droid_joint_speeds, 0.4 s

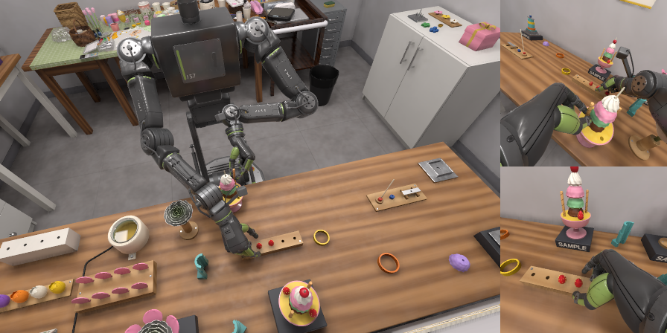R joints 55 1 -46 46 35 -42 50, 686 36 49, 7 55 -83, 99 -13 0, 26, tips 15 18 124, 15 75 125, 7 43 74, -10 40 66, -21 39 59. L joints 46 28 -82 125 -11 -96 148, 458 26 123, 58 -54 -61, -68 -74 0, 0, tips 16 -37 124, 17 -55 126, 7 -45 63, -10 -43 56, -22 -42 51. Torso joints 455. Base. Camera 973 -14 820, -61 11 -79, 25 97 -6

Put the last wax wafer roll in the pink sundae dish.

[0.00, 0.00, 0.00, 0.00, 0.00, 0.00, 0.00, 0.73, 0.000, 0.000, 0.000, 0.000, 0.000, 0.000, 0.000, 0.000, 0.000, 0.000, 0.000, 0.000, 0.000, 0.000, 0.000, -0.03, 0.01, -0.02, -0.03, -0.06, 0.04, 0.02, 1.00, 0.000, 0.000, 0.000, 0.000, 0.000, 0.000, 0.000, 0.000, 0.000, 0.000, 0.000, 0.000, 0.000, 0.000, 0.000, 0.000, 0.000, 0.000, 0.000]
